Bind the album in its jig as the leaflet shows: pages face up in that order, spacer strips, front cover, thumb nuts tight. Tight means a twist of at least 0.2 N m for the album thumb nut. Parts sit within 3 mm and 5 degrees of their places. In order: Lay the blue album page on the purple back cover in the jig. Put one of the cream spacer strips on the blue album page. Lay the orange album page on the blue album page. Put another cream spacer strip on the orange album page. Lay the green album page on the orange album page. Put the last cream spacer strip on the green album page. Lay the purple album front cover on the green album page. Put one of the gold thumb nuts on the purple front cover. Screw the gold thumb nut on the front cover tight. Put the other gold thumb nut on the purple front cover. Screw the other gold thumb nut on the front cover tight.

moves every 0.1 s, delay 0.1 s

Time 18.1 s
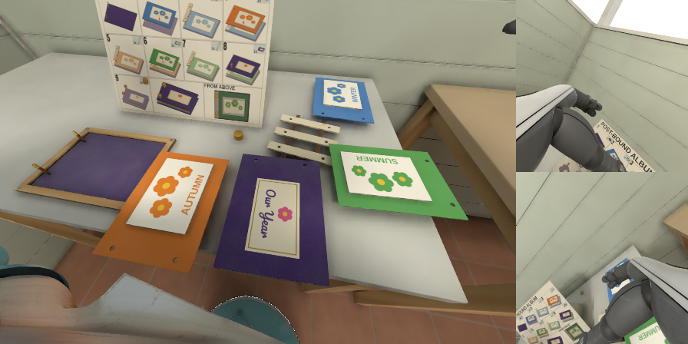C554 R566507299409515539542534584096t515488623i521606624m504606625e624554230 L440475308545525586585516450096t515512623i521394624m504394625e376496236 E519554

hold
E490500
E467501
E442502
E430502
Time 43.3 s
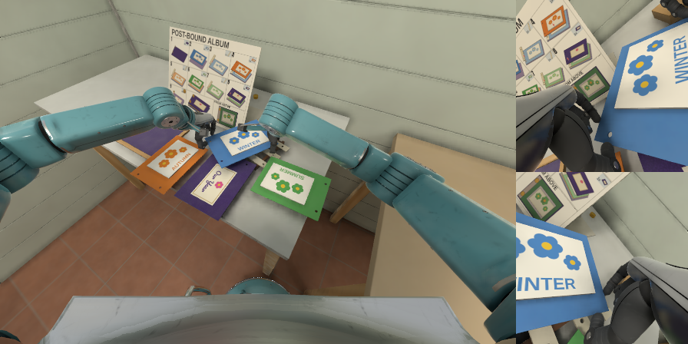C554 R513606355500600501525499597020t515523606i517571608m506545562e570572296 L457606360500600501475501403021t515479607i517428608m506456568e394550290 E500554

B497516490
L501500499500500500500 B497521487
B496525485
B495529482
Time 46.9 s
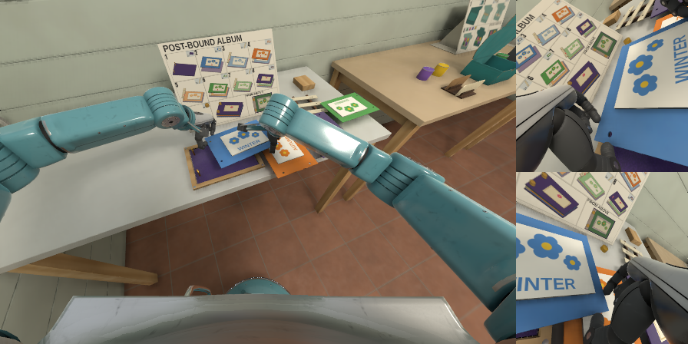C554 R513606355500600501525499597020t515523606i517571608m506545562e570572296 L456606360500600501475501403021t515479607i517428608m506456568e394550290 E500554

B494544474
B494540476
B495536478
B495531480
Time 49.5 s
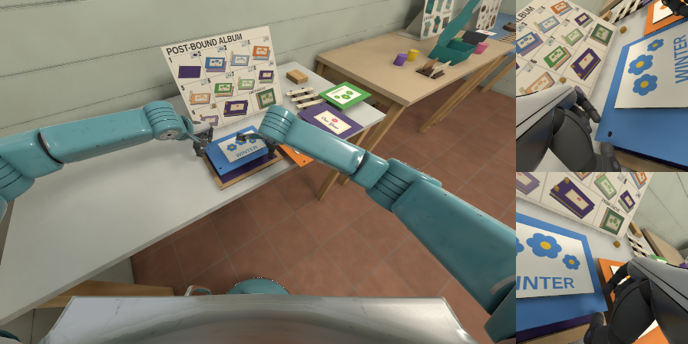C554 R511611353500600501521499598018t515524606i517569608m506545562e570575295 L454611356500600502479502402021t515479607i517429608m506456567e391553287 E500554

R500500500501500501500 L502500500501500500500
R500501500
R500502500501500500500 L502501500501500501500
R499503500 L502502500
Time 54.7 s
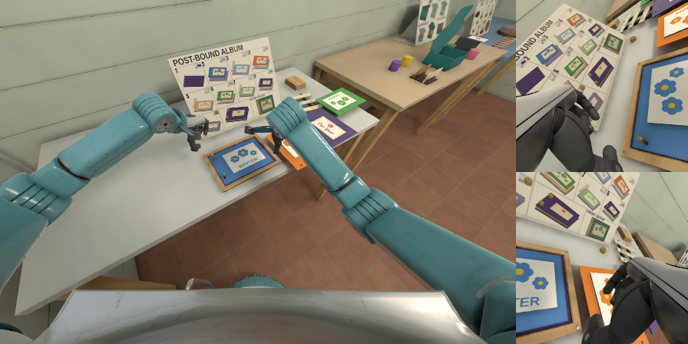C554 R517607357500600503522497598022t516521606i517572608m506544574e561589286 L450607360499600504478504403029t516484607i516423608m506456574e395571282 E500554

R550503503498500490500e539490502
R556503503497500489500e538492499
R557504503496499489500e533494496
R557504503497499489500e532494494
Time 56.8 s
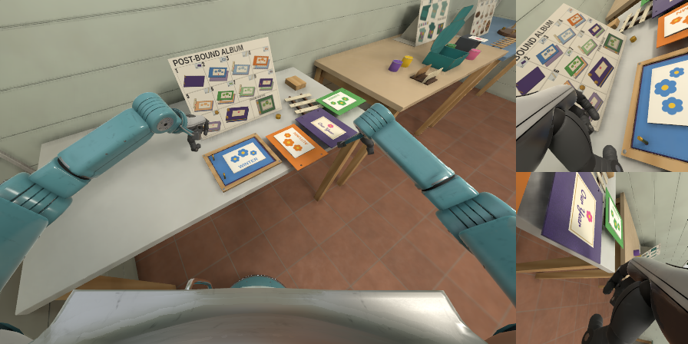C554 R599613361553584490519500598022t516521606i517572608m506544574e602579277 L450607360499600504478504403029t516484607i516423608m506456574e395571283 E500554

B517480524
B524473533
B531467542
B536461549
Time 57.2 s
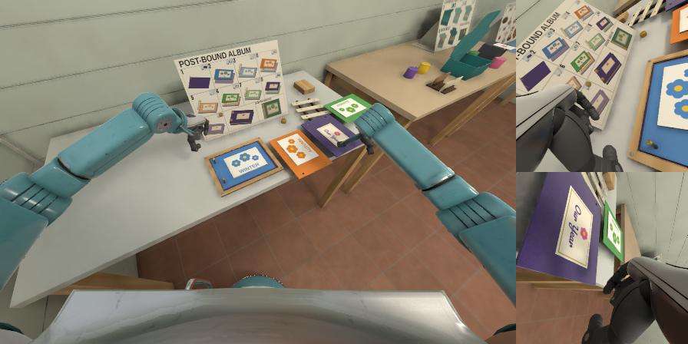C554 R599613361553584490519500598022t516521606i517572608m506544574e601579274 L450607360499600504478504403029t516484607i516423608m506456574e394571283 E500554

B540457554
B543455558
B545453560
B545453561
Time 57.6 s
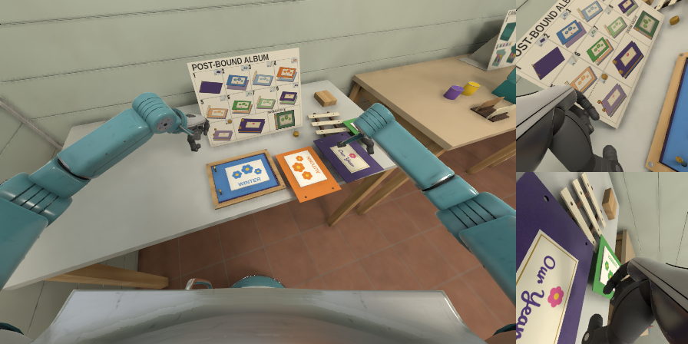C554 R599613361553584490519500598022t516521606i517572608m506544574e601579273 L450607360499600504478504403029t516484607i516423608m506456574e393571283 E500554

B544454560
B542456557
B539459553
L500500500 B534463547
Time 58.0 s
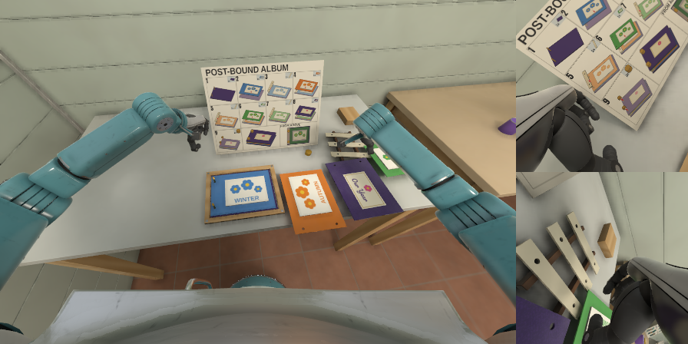C554 R599613361553584490519500598022t516521606i517572608m506544574e601579273 L450607360499600504478504403029t516484607i516423608m506456574e394571282 E500554

B529469540
B522475531
B515483522
B508491512
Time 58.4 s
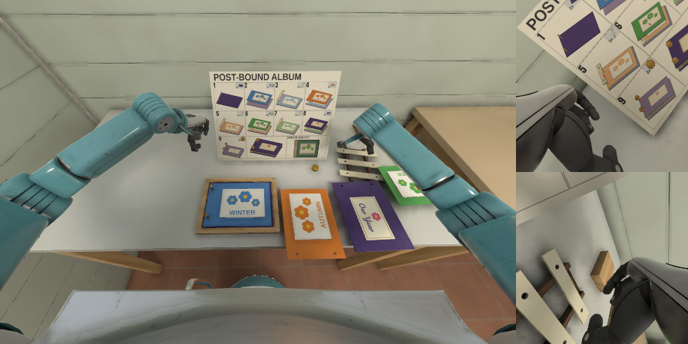C554 R599613361553584490519500598022t516521606i517572608m506544574e602579275 L450608360499600504478504402029t516484607i516423608m506456574e394571282 E500554

hold
hold
hold
hold
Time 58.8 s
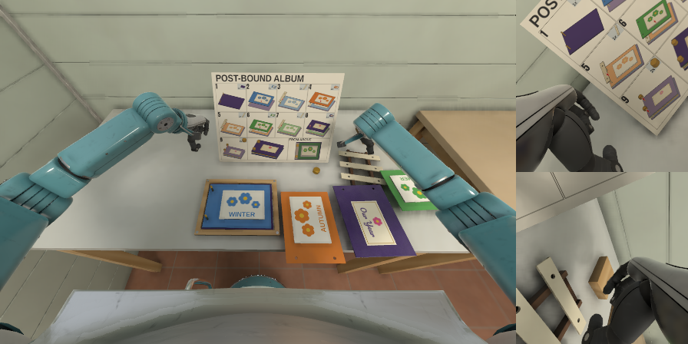C554 R599613361553584490519500598022t516521606i517572608m506544574e602579277 L450607360499600504478504403029t516484607i516423608m506456574e395571283 E500554

hold
hold
hold
R499510500
R499520499
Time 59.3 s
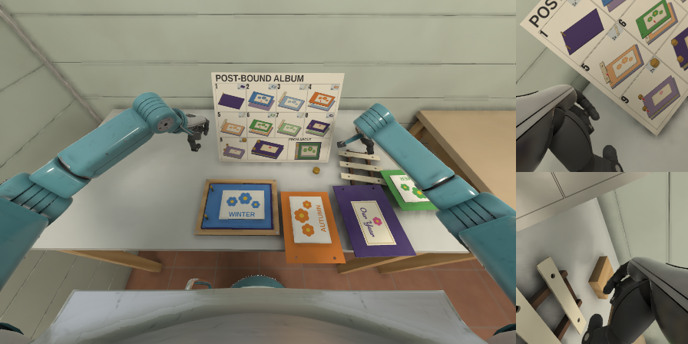C554 R599613361553584490519500598022t516521606i517572608m506544574e602579277 L450607360499600504478504403029t516484607i516423608m506456574e395571283 E500554

R498527499
R499528499
R499525499500500501500
R500519500
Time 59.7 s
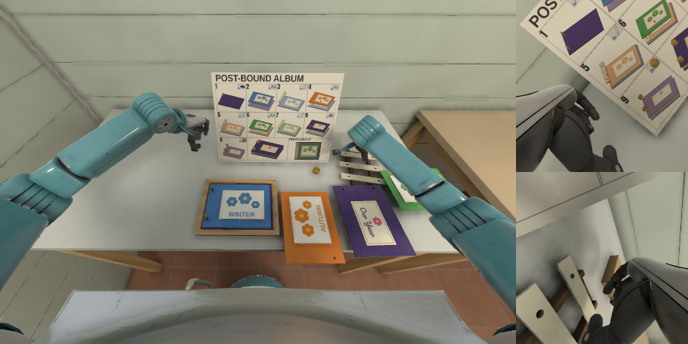C554 R599623361553584490519500598022t516521606i517572608m506544574e600582276 L450607360499600504478504403029t516484607i516423608m506456574e395571283 E500554

R500511500
hold
Rt501500500
hold
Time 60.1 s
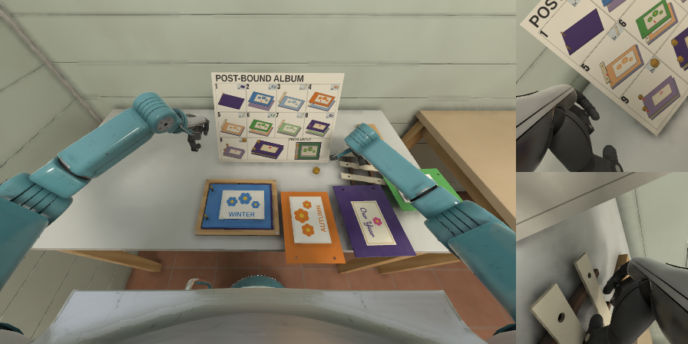C554 R598628361552585490519500598022t515521606i517572608m506544574e599584275 L450607360499600504478504403029t516484607i516423608m506456574e395571283 E500554

Rt502503500i500497500
Rt502508500i501492500
R500502500t502512500i501488500
Ri501489500
Rt502507500i501495500
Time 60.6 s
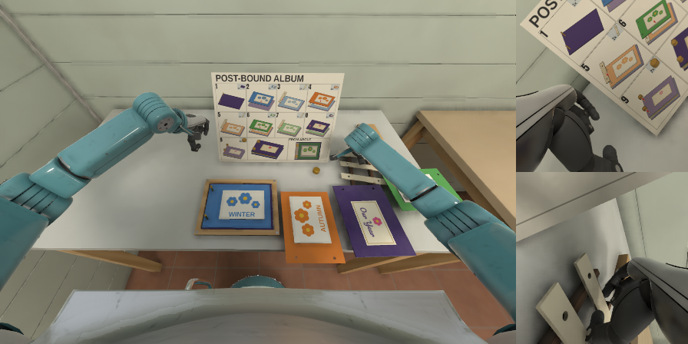C554 R598628361552585490519500598010t516528607i518563609m506544574e599584275 L450607360499600504478504403029t516484607i516423608m506456574e395571283 E500554

Rt501496499i500499498
Rt501499498i501496497m500500497
Rt501502497i501493496
Ri501495497m500500497
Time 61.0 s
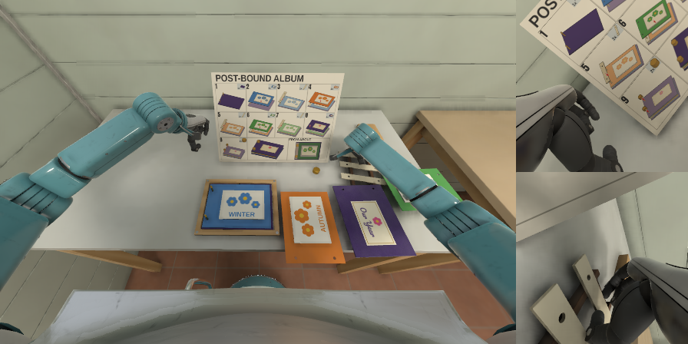C554 R598628361552585490519500598011t516527606i518562607m506544572e599584275 L450607360499600504478504403029t516484607i516423608m506456574e395571282 E500554

R500499500t502506498i501493498m500500497
R500494500m500500497
R499486500500499500500m500500497
R493475497501497500500t500504498m500500497
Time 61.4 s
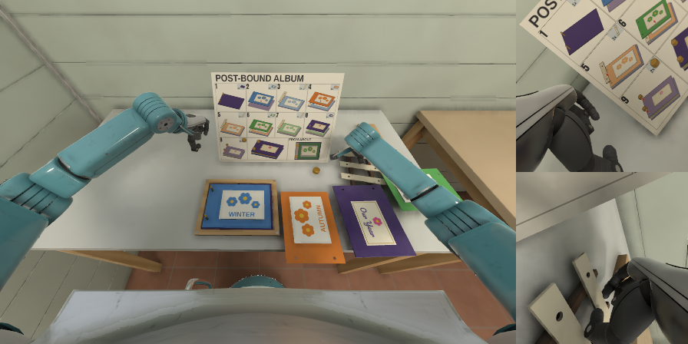C554 R598625360552585490519500598010t518528607i518563608m506544569e600583275 L450607360499600504478504403029t516484607i516423608m506456574e395571282 E500554

R484469494501494500500t499501498i501495497m500500497
R469477488500489500500t499500498i501495498m500500497
R455489483499484500500t499501498e503502495
R448497481499481500500t499503498i501494498m500501498e501504495
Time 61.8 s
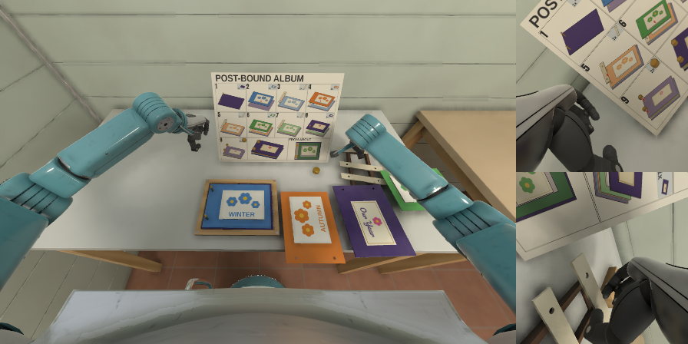C554 R589616357553585497507499600011t517527606i518562608m506544565e602582274 L450607360499600504478504403029t516484607i516423608m506456574e395571283 E500554

R448500480500481500500m500501498
R448501480500481500500t500505498i501493497
R448501481500481500500t500505497i501492496
R447500481500481500500
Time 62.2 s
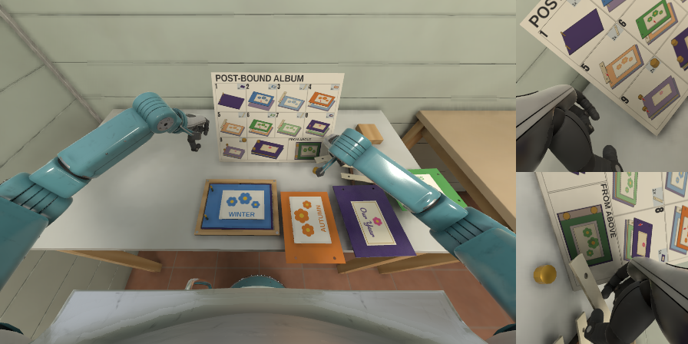C554 R566616349552585512478499598011t517528607i518562608m506545563e601585272 L450607360499600504478504403029t516484607i516423608m506456574e395571283 E500554

R447500481499481500500t499502497i501494497m500500499
R448501480499481500500t499500498i501495498
R449501481500481500500m500500501e487505505
R449501481500481501500t499501499i501496498
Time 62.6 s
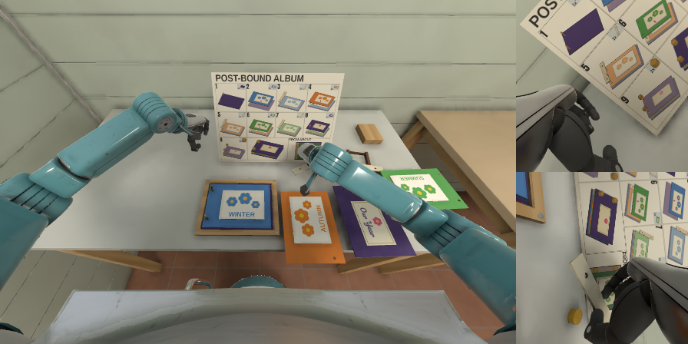C554 R544616341547585526452500588011t517527606i518562608m506545563e596588273 L450607360499600504478504402029t516484607i516423608m506456574e395571283 E500554

R449500481500481501500m500500502
R448500481500481500500
R448500481500481500500
R449501481499481500500
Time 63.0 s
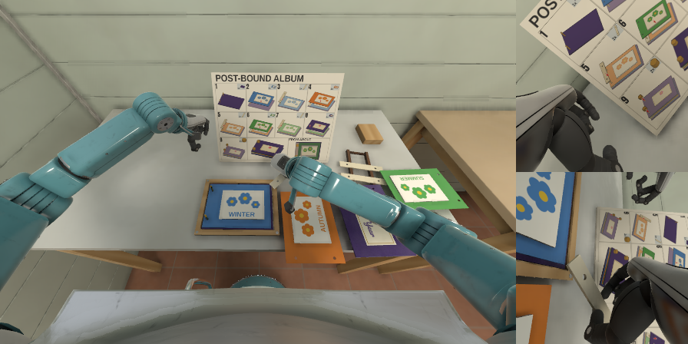C554 R519616333537584539427500568011t517527607i518562608m506545565e586592276 L450607360499600504478504403029t516484607i516423608m506456574e395571283 E500554

R449501481499481500500
R449501481500481500500e477500510
R449500481500481501500
R450500481500481501500
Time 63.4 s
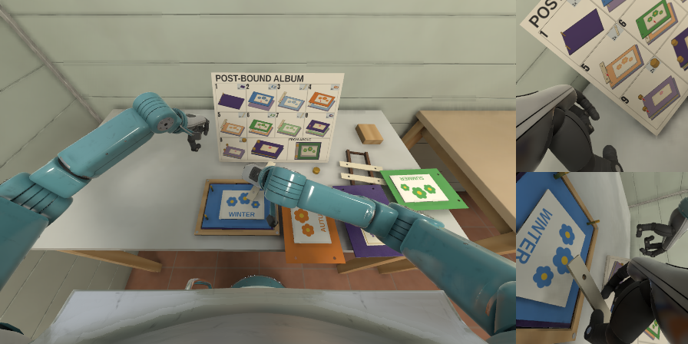C554 R497617325525584548411500546011t517527607i518562608m506545565e575592280 L450608360499600504478504403029t516484607i516423608m506456574e395571283 E500554

R450500481500481501500t500503498i501495498
R449500482500481500500m500500499
R450501482499481500500t500504498i501494498
R454502483499482500500i501493497
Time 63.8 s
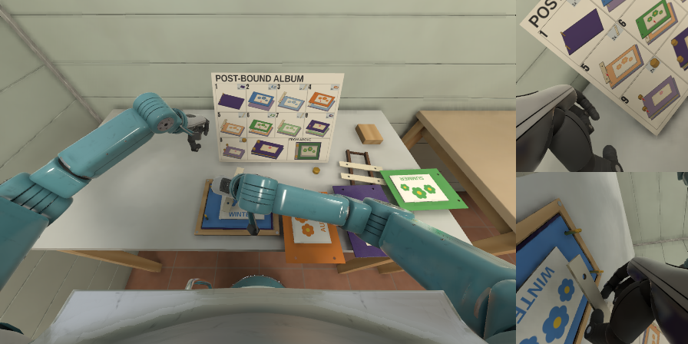C554 R477617318513584552403500523011t517528607i518562608m506545564e566592282 L450608360499600504478504402029t516484607i516423608m506456574e395571283 E500554

R460503485500484501500t499505497i501492496m500500499
R471508489500489501500
R482511494500493501500
R492509497t499503497i501492496
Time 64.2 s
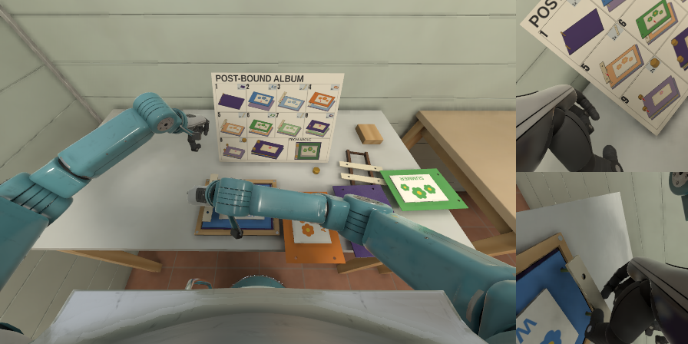C554 R462619313502585553400500503010t517528607i518563609m506545563e556591284 L450608360499600504478504402029t516484607i516423608m506456574e395571283 E500554

Rt499501498i501494497
Rt499500498i501495498
Rm500500501
hold
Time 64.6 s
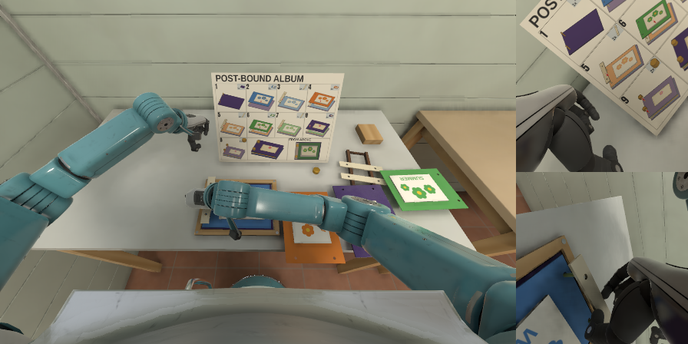C554 R460621312500585553400500501011t516527606i518562608m506545563e555591284 L450608360499600504478504403029t516484607i516423608m506456574e395571283 E500554

R500500500498500500500m500500502
R499500499496500499500
R498500500496501499500
R498500500496501500500
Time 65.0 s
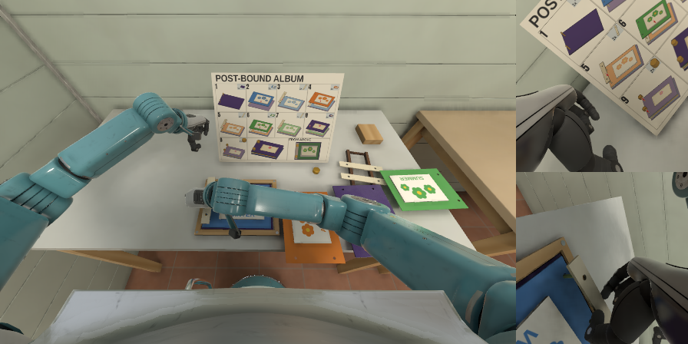C554 R460621312501587550400500502011t516527606i518562608m506545565e554591284 L450608360499600504478504403029t516484607i516423608m506456574e395571282 E500554

hold
R500500500499500500500
hold
hold
R500500500498502500500
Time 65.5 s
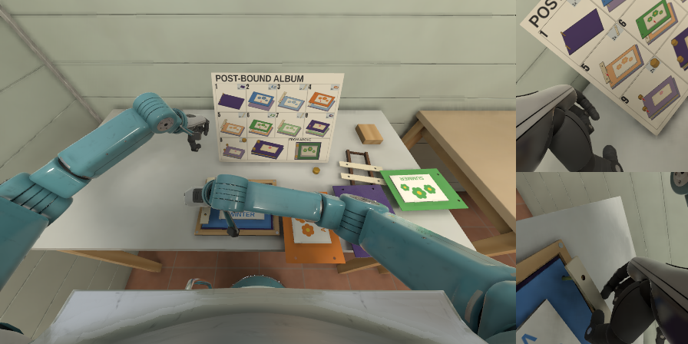C554 R460621312501588547400500502011t516527606i518562608m506545565e553591284 L450608360499600504478504403029t516484607i516423608m506456574e395571283 E500554

R500501501496504501500
hold
R500501500
R500502500
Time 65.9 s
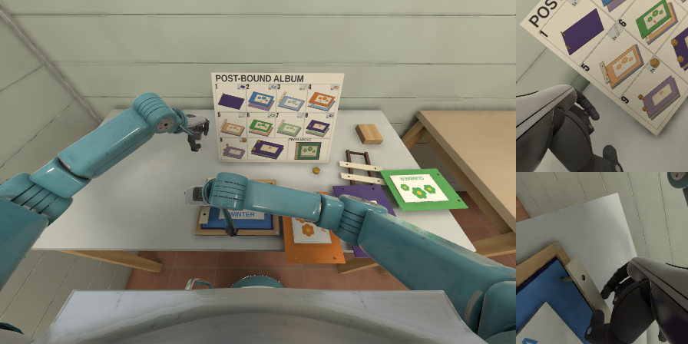C554 R460621312502590544400500506011t516527606i518562608m506545565e553591284 L450608360499600504478504403029t516484607i516423608m506456574e395571282 E500554

R500502500
R500502500
R500502500
R500503500
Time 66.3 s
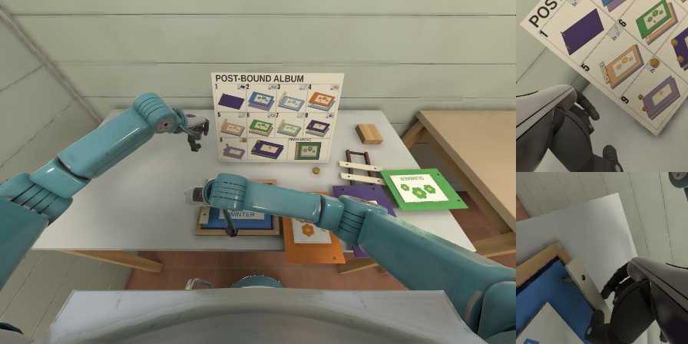C554 R460622312502590544400500506011t516527606i518562608m506545565e553591283 L450608360499600504478504403029t516484607i516423608m506456574e395571283 E500554

R500503500
hold
hold
hold
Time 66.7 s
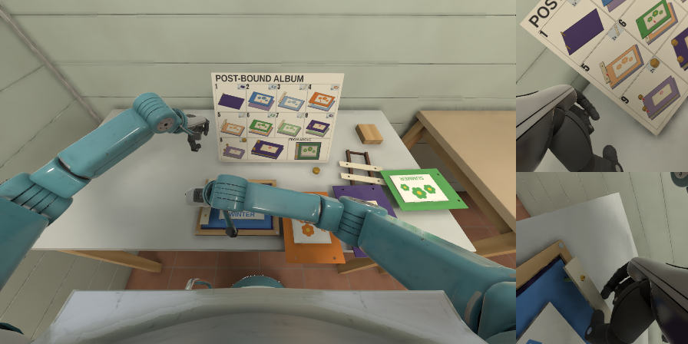C554 R460623312502590544400500506011t516527606i518562608m506545565e553591283 L450608360499600504478504403029t516484607i516423608m506456574e395571283 E500554

R500499499498499500500
R500499499497497501500
R500499499498497501500
R500500500499498500500
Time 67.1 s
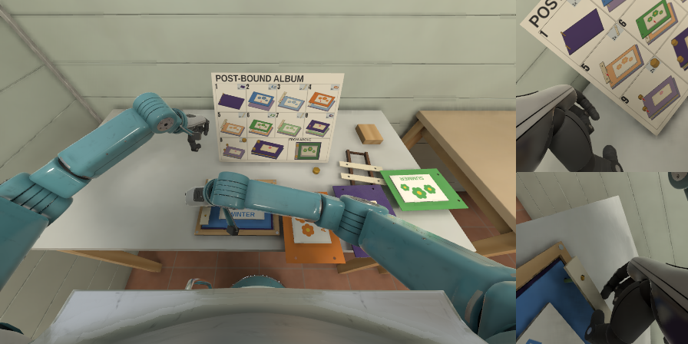C554 R460623312500591542400499503011t516527606i518562608m506545565e554591284 L450608360499600504478504403029t516484607i516423608m506456574e395571282 E500554

R500500500499498500500
R500501500499499500500
R500501500499500500500
R500500500499501500500
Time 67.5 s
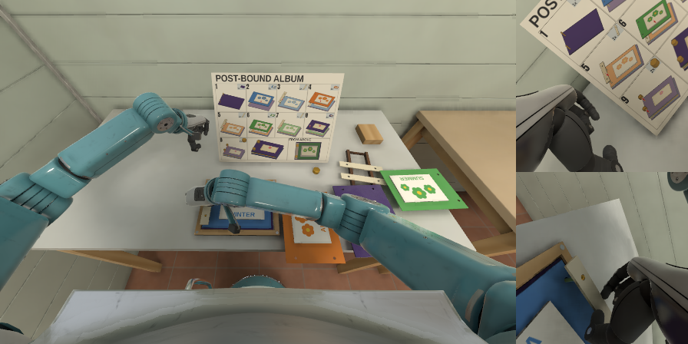C554 R460623312500591541400499502011t516527606i518562608m506545565e554591284 L450608360499600504478504403029t516484607i516423608m506456574e395571282 E500554

R501500500499502500500
R501500500499502500500
hold
R500501500499501500500
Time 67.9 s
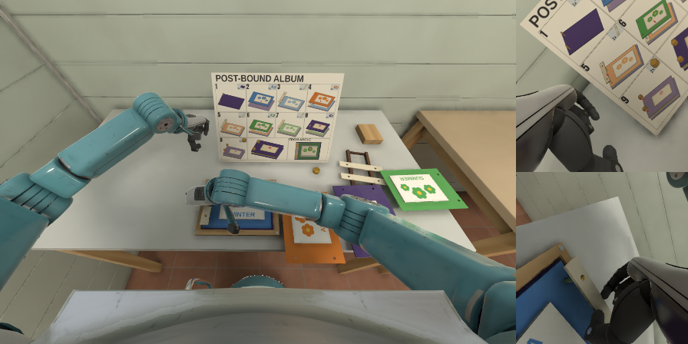C554 R460623312501592540400499504011t516527606i518562608m506545565e554591284 L450608360499600504478504403029t516484607i516423608m506456574e395571283 E500554

R500501500499500500500
R500500500499499500500
R500500500499499500500
R500500501499499500500
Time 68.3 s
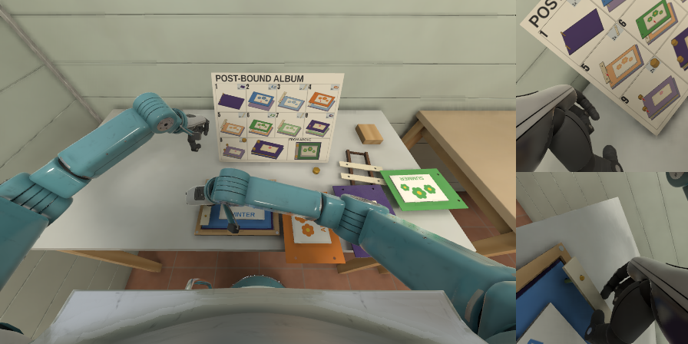C554 R460623311500592538400499503011t516527606i518562608m506545565e553591284 L450608360499600504478504403029t516484607i516423608m506456574e395571282 E500554

hold
R500500500
hold
Rt501501499i501496497
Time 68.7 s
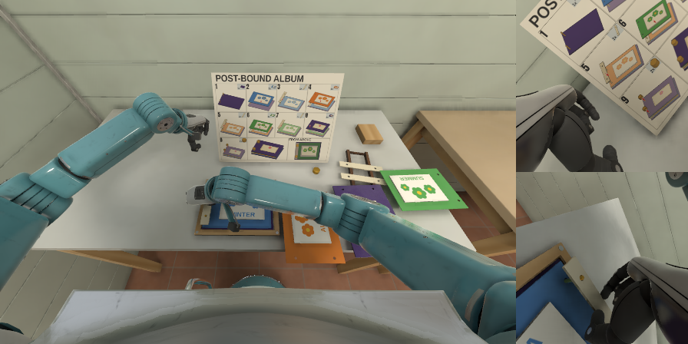C554 R460623312500593538400499503011t516527606i518562608m506545565e554590284 L450608360499600504478504403029t516484607i516423608m506456574e395571282 E500554

R500501500
R500503500
R500505500499500500500
R500506500499501500500
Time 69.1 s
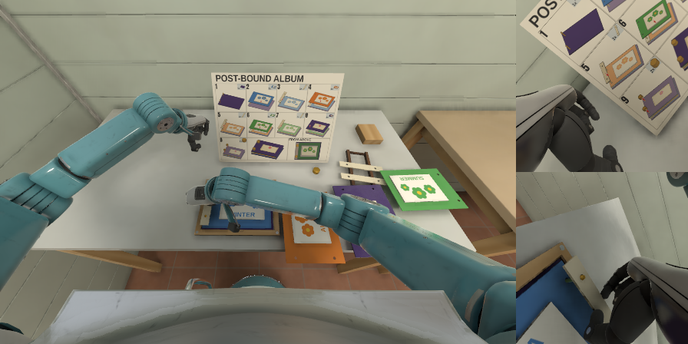C554 R460624312500593537400499503012t517527606i519562607m506545565e554591284 L450608360499600504478504403029t516484607i516423608m506456574e395571282 E500554

R500506500
R500507500t500503499
R500506501500500501500t500502499i500496499
R500506500
